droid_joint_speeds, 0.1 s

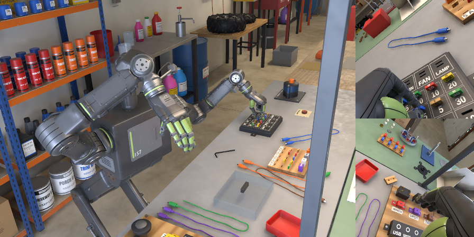R joints 136 38 -84 96 -81 101 -120, 419 -144 1185, 0 0 -100, 100 0 0, 96, tips 15 -12 123, 21 106 124, 4 106 125, -13 107 122, -28 104 102. L joints -35 50 85 111 71 -98 -6, 217 612 906, 3 1 -100, -94 -33 -3, 0, tips 15 -42 123, 16 -55 125, 7 -45 63, -10 -43 56, -22 -42 51. Torso joints 288. Base. Camera 1056 -758 1676, -64 63 -44, 72 69 -5

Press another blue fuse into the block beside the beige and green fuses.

[0.00, 0.00, 0.00, 0.00, 0.00, 0.00, 0.00, 0.00, 0.000, 0.000, 0.000, 0.000, 0.000, 0.000, 0.000, 0.000, 0.000, 0.000, 0.000, 0.000, 0.000, 0.000, 0.000, 0.00, 0.00, -0.01, 0.00, 0.01, 0.00, -0.01, 1.00, 0.000, 0.000, 0.000, 0.000, 0.000, 0.000, 0.000, 0.000, 0.000, 0.000, 0.000, 0.000, 0.000, 0.000, 0.000, 0.000, 0.000, 0.000, 0.00]
